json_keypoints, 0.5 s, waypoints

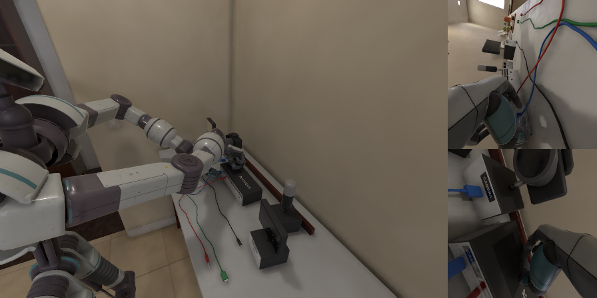R 790 268 85, 11 -58 -81, 94 32 -10, 0, tips 23 48 132, 29 67 132, 9 55 80. L 662 337 35, 72 7 -69, -16 99 -6, 10, tips 24 -37 133, 26 -80 135, 9 -55 93. Base. Camera 362 -608 805, 30 81 -51, 94 -35 -1
{"right": {"points": [776.7, 337.5, 181.6, 780.2, 264.4, 86.0, 799.1, 270.7, 84.0], "thumb": [22.5, 48.4, 131.8], "index": [29.5, 67.0, 131.5], "middle": [8.9, 55.2, 80.2]}, "left": {"points": [575.6, 328.1, 118.3, 659.2, 351.7, 34.1, 663.8, 322.3, 35.8], "thumb": [24.0, -36.9, 133.5], "index": [26.0, -79.5, 135.3], "middle": [8.8, -54.8, 93.1]}, "base": [0.0, 0.0, 0.000]}

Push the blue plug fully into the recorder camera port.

{"right": {"points": [779.1, 333.9, 176.2, 782.4, 260.5, 80.7, 801.2, 266.8, 78.6], "thumb": [24.0, 56.1, 127.4], "index": [30.5, 66.1, 131.7], "middle": [8.9, 55.0, 78.9]}, "left": {"points": [578.9, 327.7, 115.9, 661.9, 351.0, 31.1, 666.3, 321.5, 32.6], "thumb": [24.1, -37.6, 134.0], "index": [25.7, -78.8, 135.1], "middle": [8.4, -54.3, 92.8]}, "base": [-0.1, 0.1, 0.000]}
